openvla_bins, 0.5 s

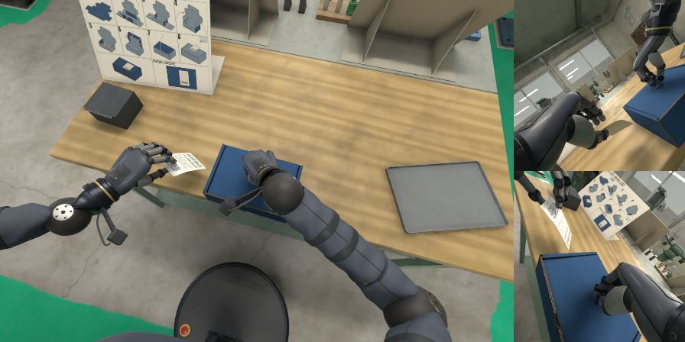R -10 16 633, -2 32 95, -37 -88 30, 0, tips 13 46 122, 22 50 125, 3 50 125, -12 51 122, -27 53 109. L -224 -15 594, 39 -14 91, -49 81 33, 13, tips 15 -32 125, 21 -61 125, 4 -61 125, -13 -61 122, -27 -64 109. Base. Camera 1527, -1 -39 -92

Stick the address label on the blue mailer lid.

122 150 119 128 128 128 0 127 128 127 129 128 129 127 129 129 128 128 128 128 128 128 128 128 128 128 128 128 36 128 128 127 128 128 128 128 128 128 128 128 128 128 128 128 128 128 128
